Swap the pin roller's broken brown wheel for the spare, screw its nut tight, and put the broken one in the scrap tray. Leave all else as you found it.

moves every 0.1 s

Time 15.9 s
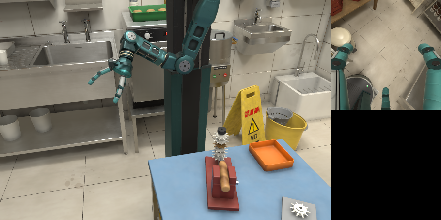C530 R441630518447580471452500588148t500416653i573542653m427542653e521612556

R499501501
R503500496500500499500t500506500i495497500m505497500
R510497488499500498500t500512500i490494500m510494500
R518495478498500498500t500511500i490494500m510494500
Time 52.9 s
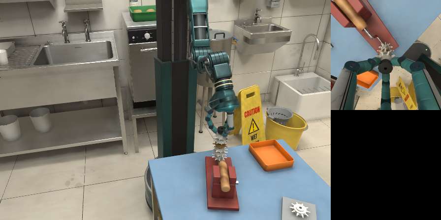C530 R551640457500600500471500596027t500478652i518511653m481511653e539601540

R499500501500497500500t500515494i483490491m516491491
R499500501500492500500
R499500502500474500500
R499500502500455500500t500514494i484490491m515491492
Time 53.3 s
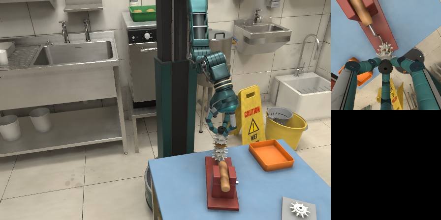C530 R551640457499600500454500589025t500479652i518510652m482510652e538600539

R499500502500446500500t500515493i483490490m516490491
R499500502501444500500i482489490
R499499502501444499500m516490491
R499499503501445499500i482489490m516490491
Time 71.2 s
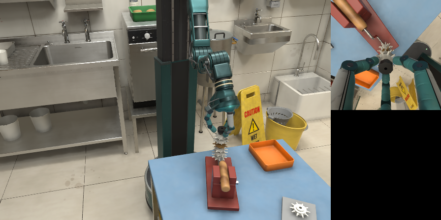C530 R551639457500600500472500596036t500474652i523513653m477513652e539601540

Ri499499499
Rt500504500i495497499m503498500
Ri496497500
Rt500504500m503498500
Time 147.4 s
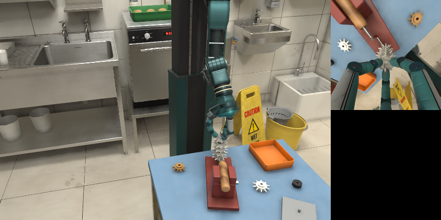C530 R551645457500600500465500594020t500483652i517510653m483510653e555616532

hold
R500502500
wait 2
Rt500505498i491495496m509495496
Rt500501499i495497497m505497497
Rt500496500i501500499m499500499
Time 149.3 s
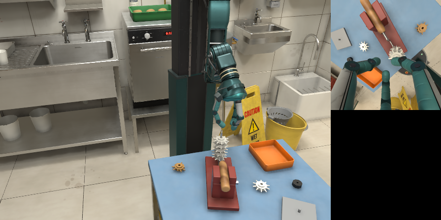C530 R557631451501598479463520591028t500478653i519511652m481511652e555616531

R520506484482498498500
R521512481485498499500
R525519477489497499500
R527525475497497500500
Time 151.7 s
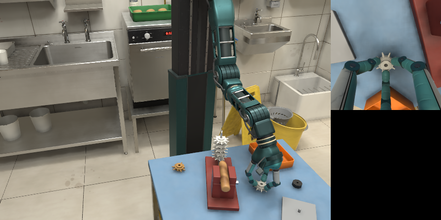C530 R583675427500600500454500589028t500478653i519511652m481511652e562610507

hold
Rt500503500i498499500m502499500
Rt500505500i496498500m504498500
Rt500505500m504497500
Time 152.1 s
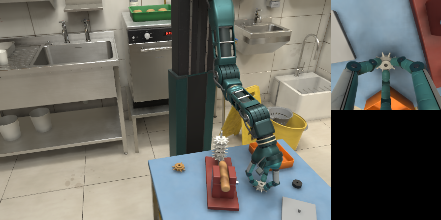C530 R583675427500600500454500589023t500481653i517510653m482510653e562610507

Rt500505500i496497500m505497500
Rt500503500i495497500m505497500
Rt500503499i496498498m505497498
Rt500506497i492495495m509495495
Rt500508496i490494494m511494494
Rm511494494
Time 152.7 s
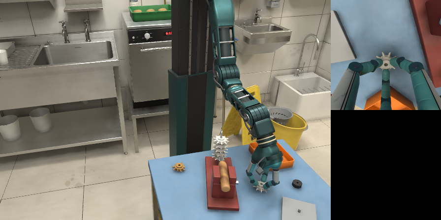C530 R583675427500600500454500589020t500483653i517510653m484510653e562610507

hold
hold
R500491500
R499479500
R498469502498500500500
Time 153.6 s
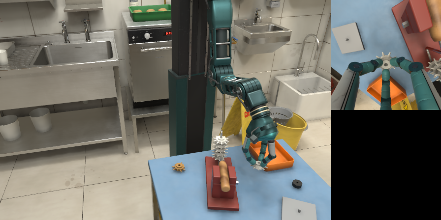C530 R578652432502598481456518588020t500483653i517510653m484510653e559614519

R480458519482502497500
R478459521484502498500
R476460522488502498500
R475465523495503499500
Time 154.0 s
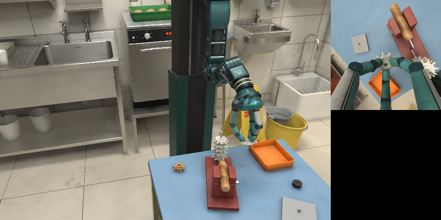C530 R568634441505592461460538583020t500483653i517510653m484510653e556617536

R473471523503503500500
R474481521511503501500
R477490517516502502500
R480495515519502502500
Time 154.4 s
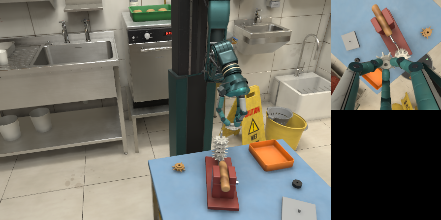C530 R557627450502597476463523590020t500483653i517510653m484509653e555617533

R482498514519502502500
R484502512517502502500
R487506510514502501500
R492511506509501501500
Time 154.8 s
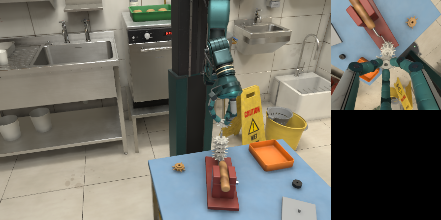C530 R551628456501600498465502594020t500483653i517510653m484509653e553615522

R497515502
R500511501
R500504500
hold
hold
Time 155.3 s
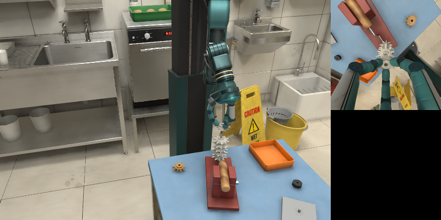C530 R551632456500600500465500594020t500483653i517510653m484509653e553615524

hold
hold
R501504501
R501507501
R501509501
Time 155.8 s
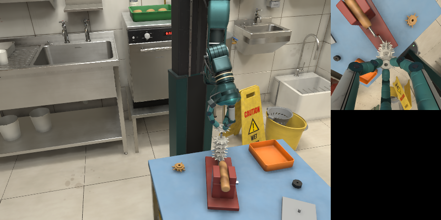C530 R551634457500600500465500594020t500483653i517510653m484509653e553616525

R500508500
R500508500
R500507500
R500505500
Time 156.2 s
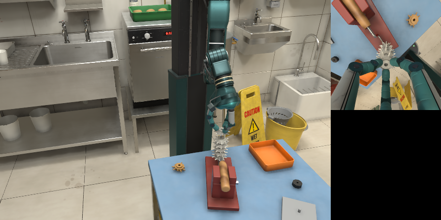C530 R551637457500600500465500594020t500483653i517510653m484509653e554616527

hold
hold
hold
R500505500
R500509500
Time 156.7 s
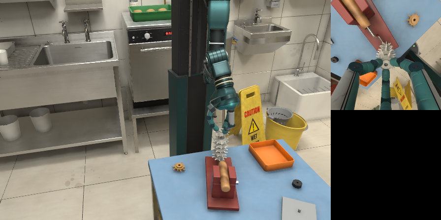C530 R551638457500600500465500594020t500483653i517510653m484509653e554616528

R500510500
R500509500
R500505500
hold
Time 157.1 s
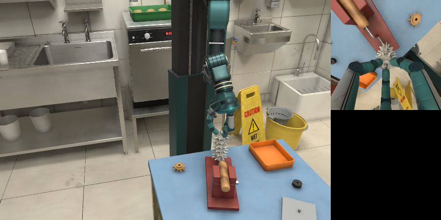C530 R551641457500600500465500594020t500483653i517510653m484510653e554616530

hold
Rt500507496
Rt500504497i493496496m507496496
Rt500499499i498499498m502499498
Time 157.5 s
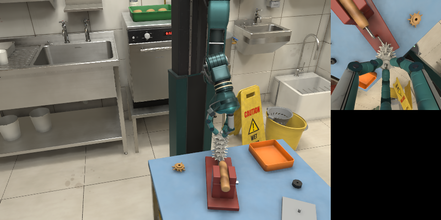C530 R551641457500600500465500594020t500483652i517510653m483510653e554616530

Rt500495500i502501499m498501499
Rt500494501i503502500m497502500
hold
R500499500i503502501
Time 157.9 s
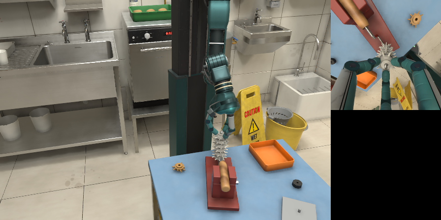C530 R551642457500600500465500594027t500477652i519511652m481511652e554616530

R500490500t500500501
R501480500t500501500i501500500
R503474498499498500500
R507474496497496500500i499500500
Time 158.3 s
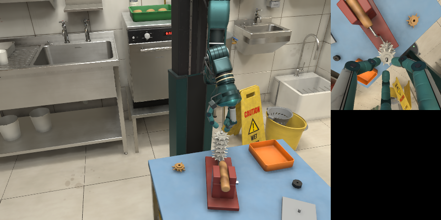C530 R552633456500600498463502593028t500478653i520512652m481511652e554616526

R514483492493493500500
R521495489490490500500
R524501488488488500500
R525502488487487499500
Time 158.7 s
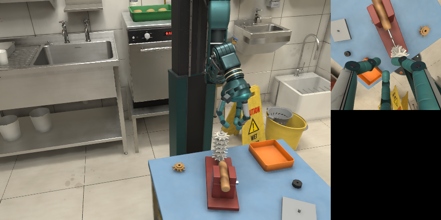C530 R559630451500599485451513586028t500478653i520511653m481511652e555616527

R526502489487487499500
R526501489486488499500
R526499490485489498500
R527499492486490498500
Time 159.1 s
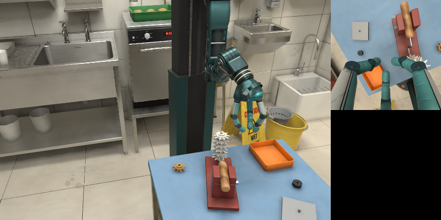C530 R573630445507593463436532569028t500478653i520511653m480511652e556617534

R530503490487489499500
R533508487490488500500
R533519483497487501500
R532528479504487503500
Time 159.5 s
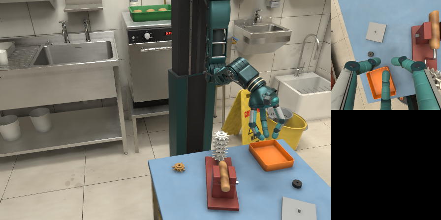C530 R587636439513589457424537553028t500478653i520511653m480511652e557617535

R530534478509488505500
R528535479511489506500
R527532483512489506500
R527528487512489507500
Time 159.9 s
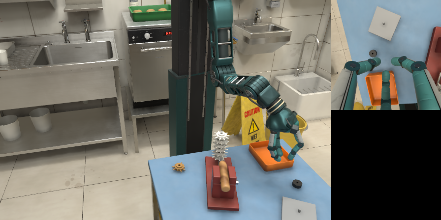C530 R598650432511595472414523546028t500478653i520511653m480511652e561614518

R527524490512489507500
R526521493512488506500
R525518495511489506500
R523516497510490505500
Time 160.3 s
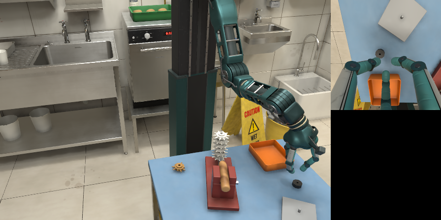C530 R609659428504600491406507533028t500478653i520511653m480511652e569607502

R518512498507492504500
R512507499505495503500
R506503500
R501501500501499500500
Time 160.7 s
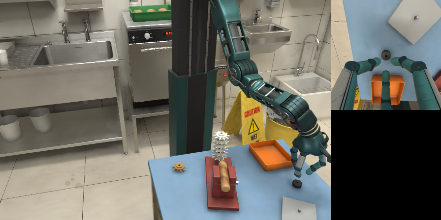C530 R615663428500600500403500525028t500478653i520511653m480511652e574601494

R499500501
hold
R500502500t500497500i502501500m498501500
R500509500t500494500i505503500m495503500
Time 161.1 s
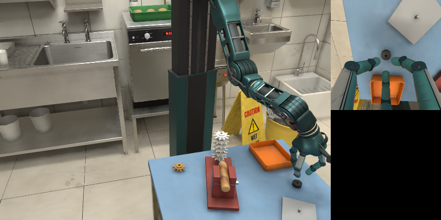C530 R614664428500600500403500525029t500477653i520511653m480511652e574601494

R500517500t500494500
R500520499
R499520499
R499518499
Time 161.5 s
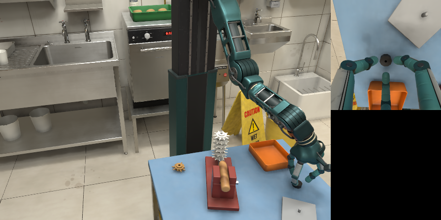C530 R614673428500600501403500525040t500472653i524514653m476514652e574600492

R500517500
R501515500
R500512500
R500507500
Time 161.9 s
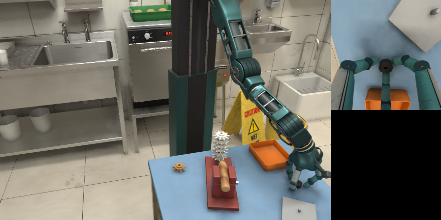C530 R614678428500600500403500525040t500472653i525514653m476514653e575598490

hold
hold
Rt500503500i498499500m502499500
Rt500505500i496498500m504498500
Rt500505500
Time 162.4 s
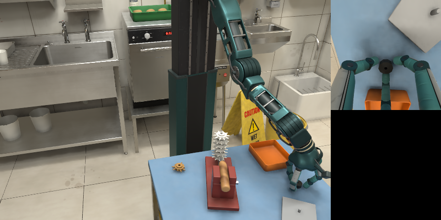C530 R614678428500600500403500525036t500474652i523513652m477513652e575598490

Rt500505500i496498500m504498500
Rt500505500i496498500m504498500
Rt500505500i496498500m504498500
R499502501500500500500t500501500i499500500m501500500
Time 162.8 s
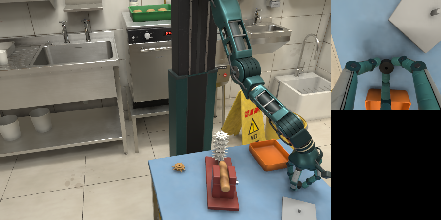C530 R615678428500600500403500525028t500479653i520511653m480511653e575598490

Rt500505498i493496497m507496497
Rt500510495i487493493m513493493
Rt500513493i483490491m517490491
Ri484491492m516491492
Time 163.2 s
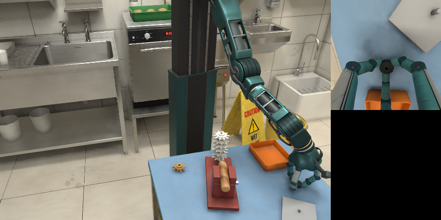C530 R614679428500600500403500525025t500480652i518511652m481511652e575598490

Rt500512495
hold
hold
R500490500
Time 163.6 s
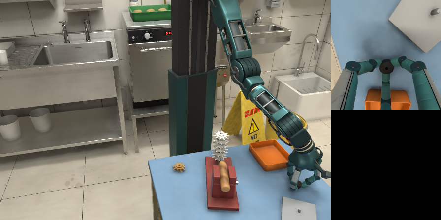C530 R614679428500600500403500525025t500480652i518511652m482511652e575598490

R499478500500500500500
R496470499497499499500
R491468498493498499500
R484471495488497498500
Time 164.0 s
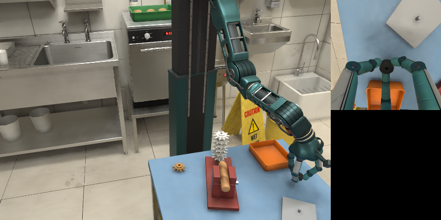C530 R613669427501600496403502524025t500480652i518511652m482511652e572603496

R479476492484495497500
R477479491483494496500
R477479490483494496500
R475478488483494497500
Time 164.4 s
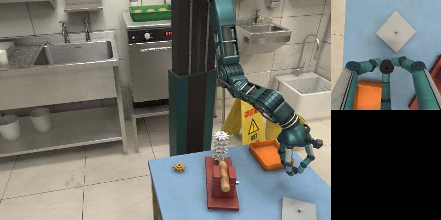C530 R603657423508595470402513513025t500480652i518511652m482511652e565609506

R472475487485493498500
R468472484492491500500
R466472482499491502500
R468474481506492504500
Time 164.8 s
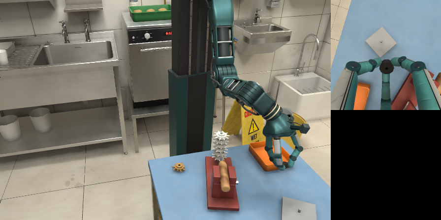C530 R592646417513590458401515501025t500480652i518511652m482511652e559609504

R471477483513493506500
R475480485516493508500
R478482487517494508500
R480484488517495507500
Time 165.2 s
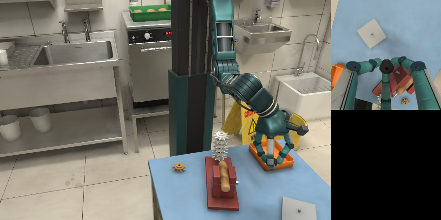C530 R578636410508598480401506491025t500480652i518511652m482511652e556596484

R482485489515495507500
R485488491512496506500
R490491494508498504500
R495495498504499502500
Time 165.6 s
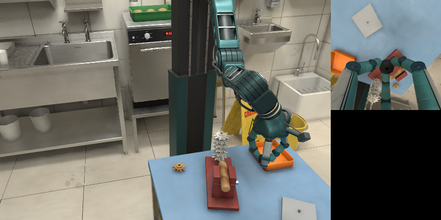C530 R571631407500600499401500486025t500480652i518511652m482511652e555582471

hold
R500500500
hold
hold
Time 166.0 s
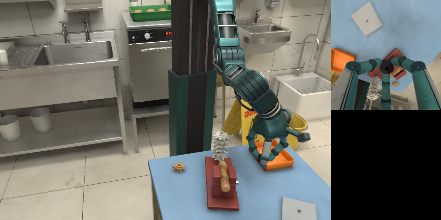C530 R571631407500600500401500485025t500480652i518511652m482511652e555580470

B499500500
B493500500
B480500500
B466500501
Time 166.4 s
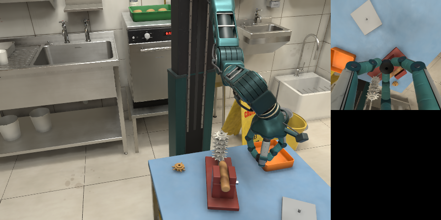C530 R570632409500600500401500485025t500480652i518511652m482511652e553580473

B455500501
B447500501
B441500500
B439500500
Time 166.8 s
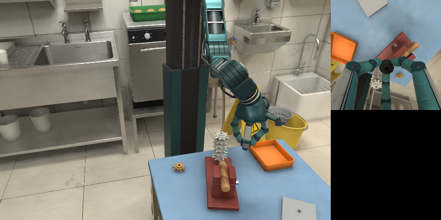C530 R564631426499600500401499485025t500480652i518511652m482511652e544582495

B441500500
Ri484491492m515492493 B447500500
B457500501
R502501500 B469500501
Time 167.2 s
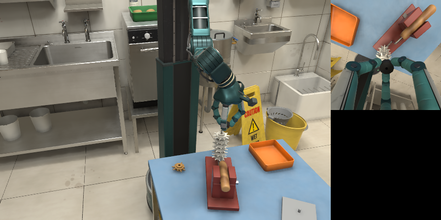C530 R552630451500600499401500485025t500480652i518511652m482511652e535584518

R504504495501500500500m516492493 B483500500
Rm516492493
R496505493m516492493
Rm516492492
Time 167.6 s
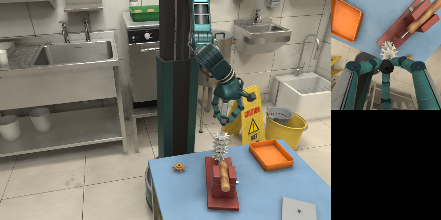C530 R553630458499600499401499485025t500480652i518511652m482511652e533581520

Rm516493492
Rm516493492
R498501500m516493492
Rm516493492
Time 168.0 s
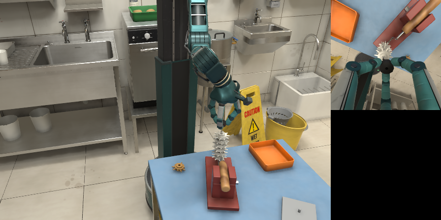C530 R550631454500600500401501485025t500480652i518511652m482511652e533581520

Rm516493492
Rm516493492
Rm516493492
R500497508m516493492
